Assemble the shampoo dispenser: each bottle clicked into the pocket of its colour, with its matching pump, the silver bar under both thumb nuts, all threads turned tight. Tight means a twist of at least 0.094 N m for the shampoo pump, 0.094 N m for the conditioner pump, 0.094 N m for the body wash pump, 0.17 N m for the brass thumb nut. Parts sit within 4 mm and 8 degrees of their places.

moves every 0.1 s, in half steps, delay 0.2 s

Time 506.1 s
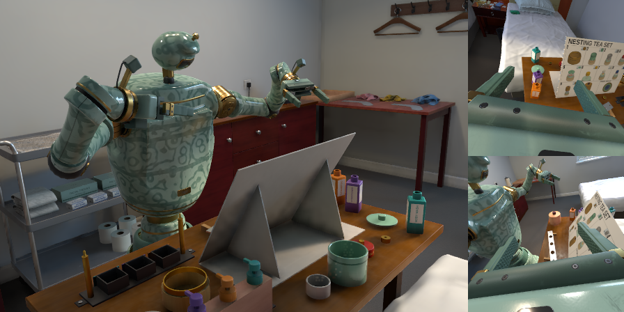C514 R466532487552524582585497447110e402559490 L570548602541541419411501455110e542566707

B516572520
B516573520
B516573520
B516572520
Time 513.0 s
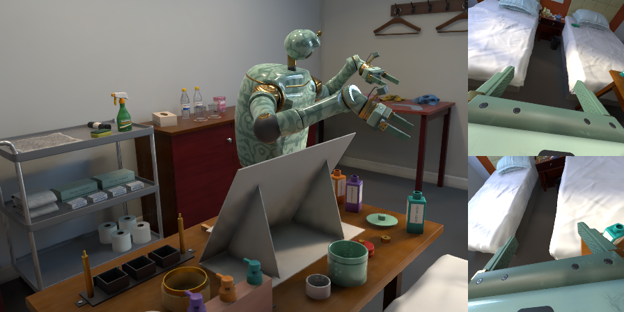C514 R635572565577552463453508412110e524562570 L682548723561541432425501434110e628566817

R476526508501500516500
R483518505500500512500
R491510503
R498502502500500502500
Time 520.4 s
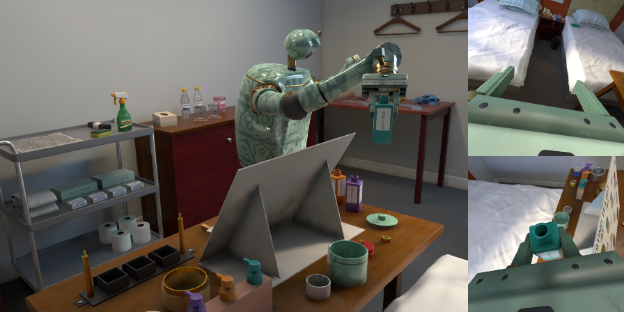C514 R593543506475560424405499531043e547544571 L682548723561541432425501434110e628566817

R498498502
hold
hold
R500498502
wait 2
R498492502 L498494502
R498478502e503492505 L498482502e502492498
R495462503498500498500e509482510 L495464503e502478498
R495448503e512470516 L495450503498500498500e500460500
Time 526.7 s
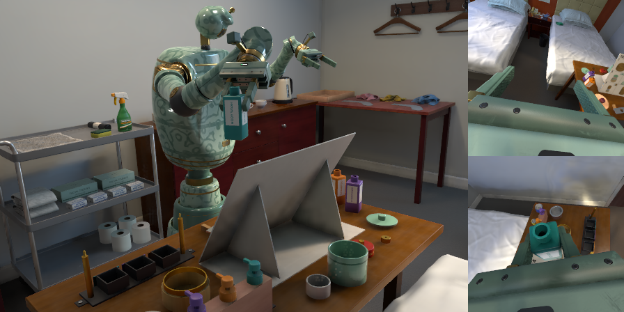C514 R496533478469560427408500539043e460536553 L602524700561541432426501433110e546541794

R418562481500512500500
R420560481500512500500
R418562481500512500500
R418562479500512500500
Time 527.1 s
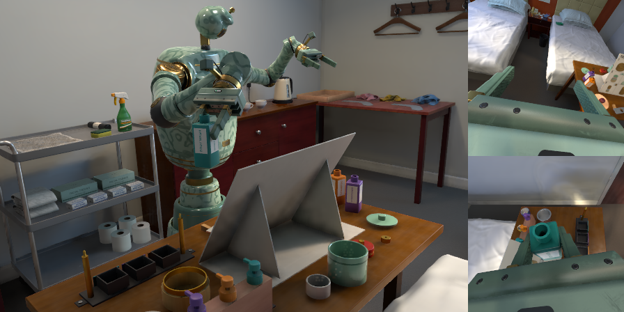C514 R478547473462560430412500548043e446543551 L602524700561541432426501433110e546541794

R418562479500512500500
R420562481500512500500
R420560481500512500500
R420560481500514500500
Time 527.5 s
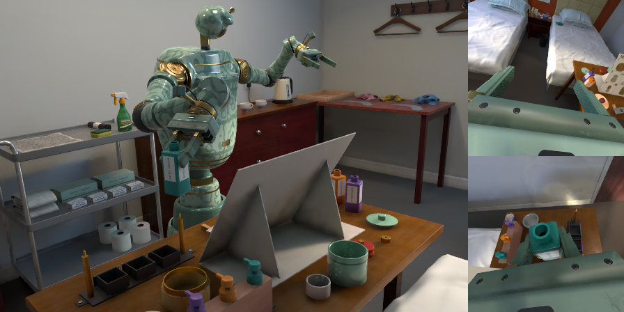C514 R462559469456560433416500555043e433546552 L602524700561541432426501433110e546541794

R420562481500514500500
R422562479500512500500
R420560479500512500500
R422562481500512500500
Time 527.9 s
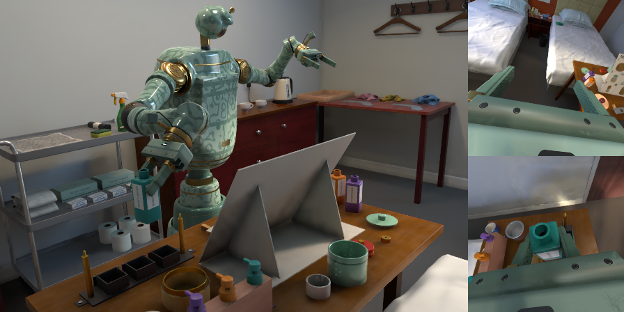C514 R445573464450560438422500563043e425546554 L602524700561541432426501433110e546541794

R430562484500510500500
R451562488500506500500
R471558493500504500500
R488542498
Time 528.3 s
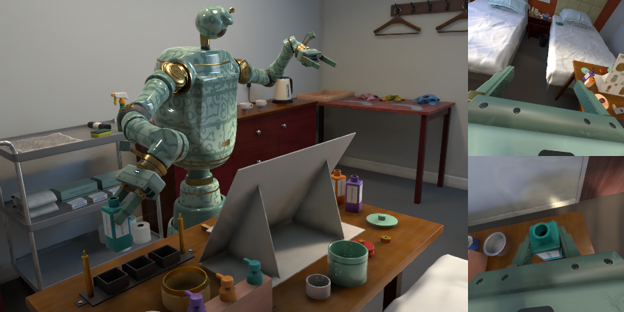C514 R426589459444560443429500570043e423548554 L602524700561541432426501433110e546541794

R498526502
R500512502
hold
R502498500
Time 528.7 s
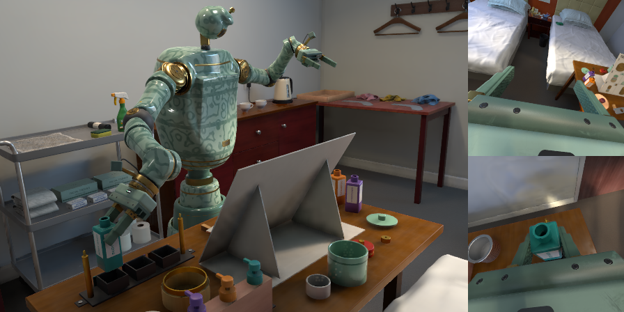C514 R422598458443560444430500571043e426551555 L602524700561541432426501433110e546541794

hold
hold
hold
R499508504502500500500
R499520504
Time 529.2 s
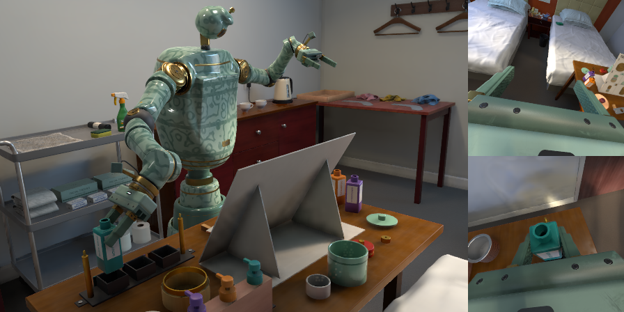C514 R422599458443560444430500571043e426551555 L602524700561541432426501433110e546541794

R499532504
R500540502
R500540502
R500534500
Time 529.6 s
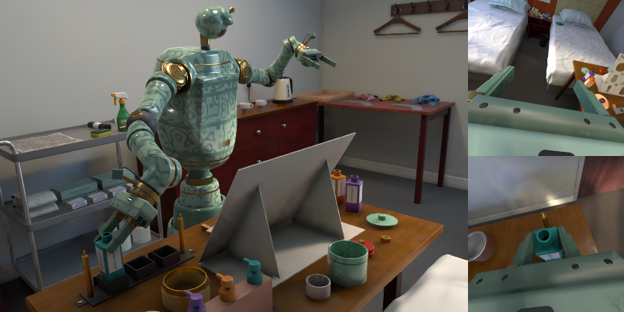C514 R422604459443560444430499571043e428553555 L602524700561541432426501433110e546541794

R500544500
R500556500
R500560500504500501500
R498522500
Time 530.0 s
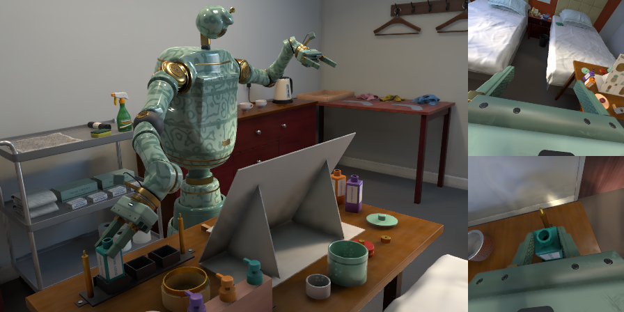C514 R422609459443560444430501571043e433554555 L602524701561541432426500433110e546541794

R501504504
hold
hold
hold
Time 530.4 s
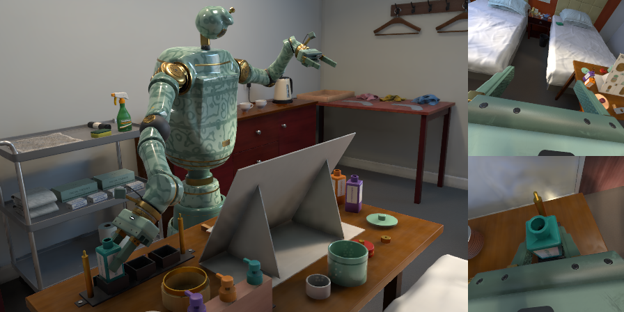C514 R422614459443560444430500571044e438557556 L602524700561541432426501433110e546541794

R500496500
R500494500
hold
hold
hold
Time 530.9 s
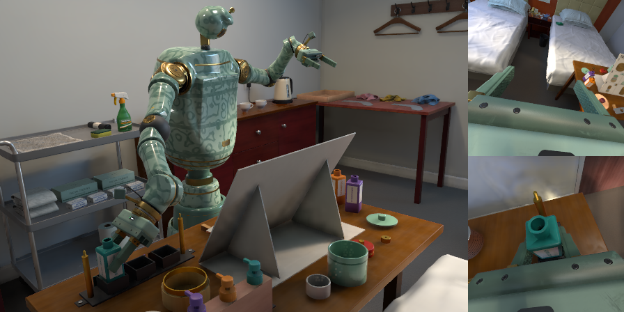C514 R422615459443560444430500571044e437557556 L602524700561541432426501433110e546541794

R500496500502500500515
R500498502
hold
hold
hold
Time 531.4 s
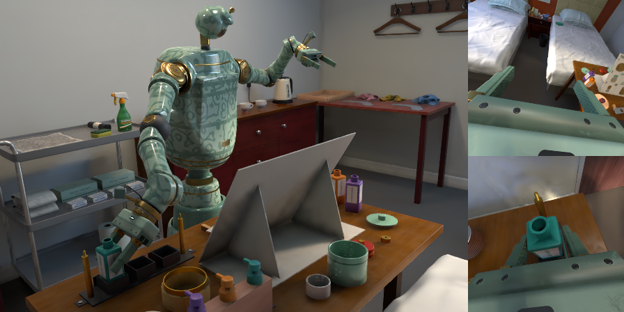C514 R422614459443560444430499571059e438556556 L602524700561541432426501433110e546541794

hold
hold
R507490507
R519478517
R533460532e437490504
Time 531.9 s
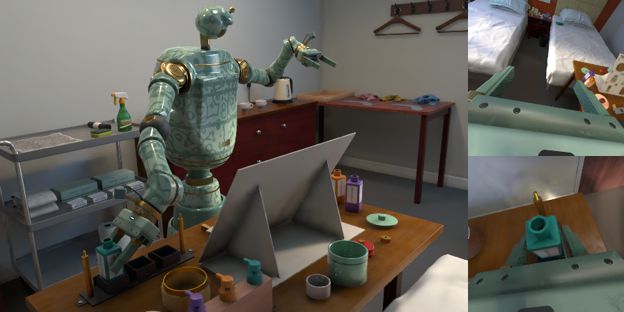C514 R422614459443561445430499571059e438556556 L602524700561541432426501433110e546541794

R549448547500500500509e435482504
R564446557502494500500
R577452561506486499500
R585464562510478500500
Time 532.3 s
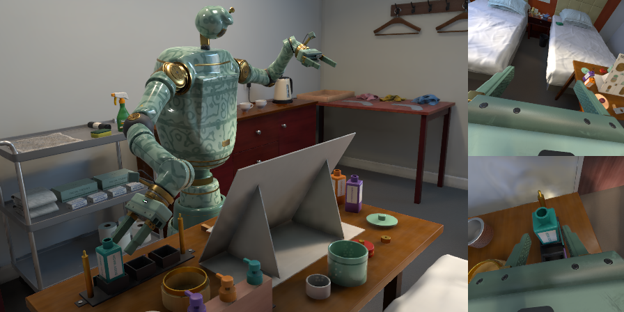C514 R431606467443561444429499571067e425555556 L602524700561541432426501433110e546541794

R591474561514472498500
R592478560516468499500
R591480561516468499500
R595480564514466498500
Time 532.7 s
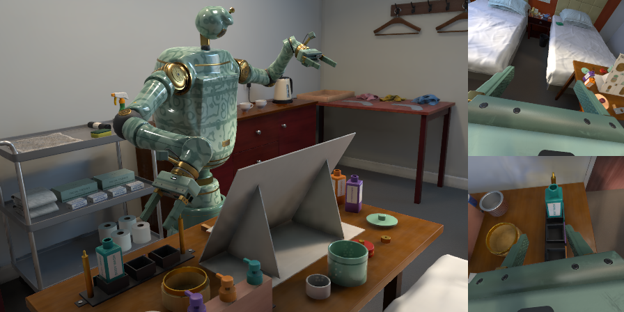C514 R449599480454566440418495557068e418552557 L602524700561541432426501433110e546541794

R595480564515466496500
R593480562517468497500
R595480564516468499500
R595482564516466499500
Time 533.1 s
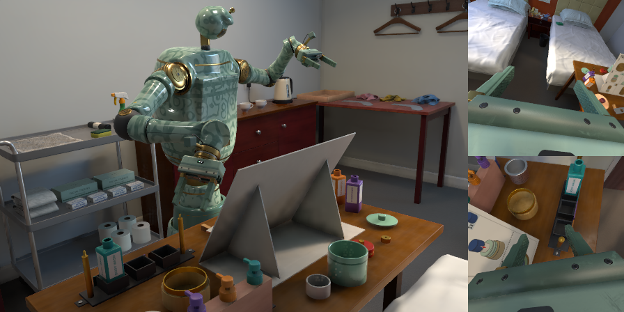C514 R469594494471573438406491534068e418552557 L602524700561541432426501433110e546541794

R595482564515466496500
R595480564514466498500
R593482564512466498500
R595486564511466498500
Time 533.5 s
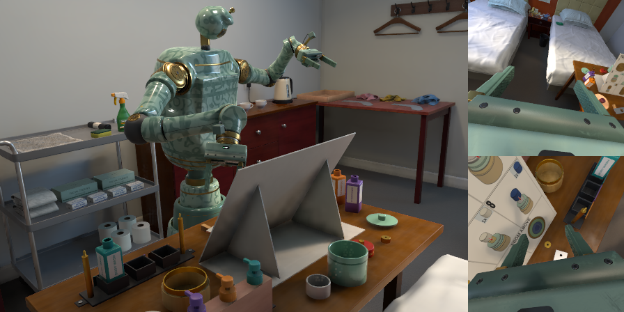C514 R490590508487580441401490508068e426555556 L602524700561541432426501433110e546541794

R595490566509466497500
R595492564505466495500
R595494564501464494500
R595498564499464494500
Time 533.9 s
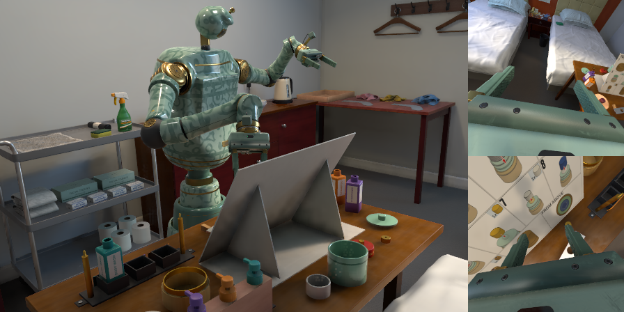C514 R508587520500584446402491485068e438559557 L602524700561541432426501433110e546541794

R595498564499464494500
R593498564499466494500
R595500566499464494500e559518524
R595500566499464494500
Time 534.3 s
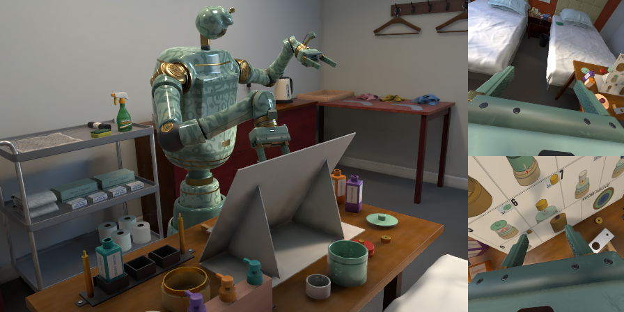C514 R531587536520583449410495457068e450563560 L602524700561541432426501433110e546541794

R596500568499464494500
R595498566497464493500
R595498566497464493500
R593500566499464494500
